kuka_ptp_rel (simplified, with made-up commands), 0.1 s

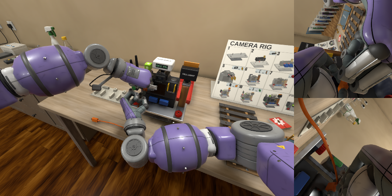R joints 93 17 -97 109 -40 -90 -2, 565 17 148, 83 -51 21, 52 85 -1, 0, tips 21 43 81, 18 44 123, 6 44 74, -10 40 66. L joints 114 37 -83 89 111 -43 -82, 600 1 143, 55 -29 -78, 35 93 -9, 5, tips 17 -32 106, 18 -60 109, 6 -45 63, -10 -44 56. Torso joints 368. Base. Head 0 40. Camera 188 1 437, 77 0 -64, 0 -100 0

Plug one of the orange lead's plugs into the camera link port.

R: PTP_REL {A1 -0.02, A2 -0.13, A3 0.14, A4 -0.35, A5 0.07, A6 -0.01, A7 0.03}
L: PTP_REL {A1 -0.07, A2 -0.02, A3 0.02, A4 -0.08, A5 0.02, A6 0.00, A7 -0.11}
L: GRIP(0.0)
